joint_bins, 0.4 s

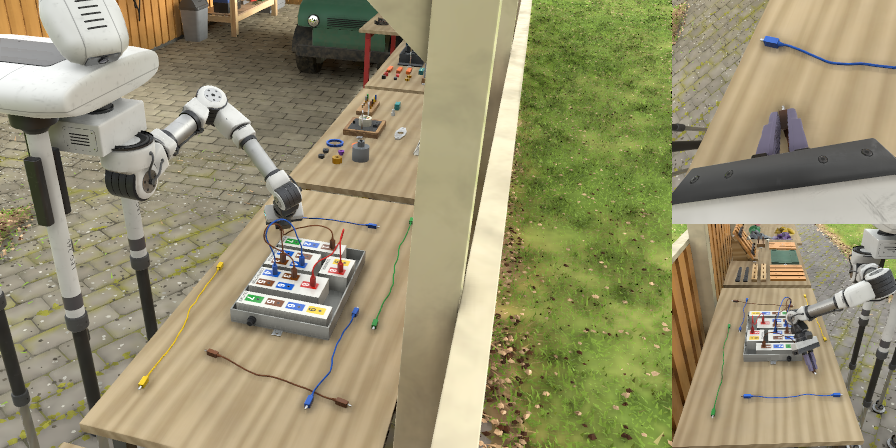R joints -86 107 120 119 108 92 -155, 506 359 34, -32 57 -76, 86 51 2, 12. Torso joints 683. Base. Camera 1152 -1315 1026, -24 84 -48, 96 28 2

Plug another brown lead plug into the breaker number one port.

109 134 88 129 88 116 145 0 128 128 128 128
